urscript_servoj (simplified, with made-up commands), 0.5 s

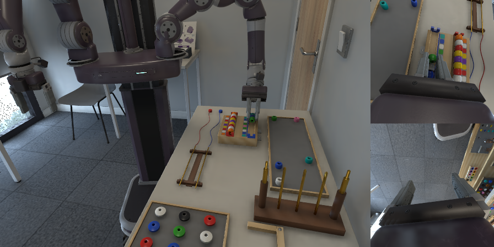R joints 17 2 35 119 0 23 -17, 316 -265 204, 0 0 -100, 0 100 0, 94. L joints 90 53 26 97 71 47 6, 212 495 68, 69 -18 -70, -24 -97 1, 21. Torso joints 776. Base. Camera 1039 290 519, -87 -6 -49, -3 100 -8
right: servoj([0.2959, 0.0350, 0.6192, 2.0854, 0.0018, 0.4033, -0.2977])
right: rq_move(0)
left: servoj([1.5759, 0.9205, 0.4473, 1.6957, 1.2453, 0.8143, 0.1107])
left: rq_move(198)
set_torso([0.776])
set_base([0.000, 0.000, 0.0000])

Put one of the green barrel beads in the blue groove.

right: servoj([0.2956, 0.0347, 0.6194, 2.0858, 0.0009, 0.4030, -0.2965])
left: servoj([1.5858, 0.9454, 0.4493, 1.6733, 1.2395, 0.8098, 0.1035])
left: rq_move(206)
set_base([0.000, 0.000, -0.0003])
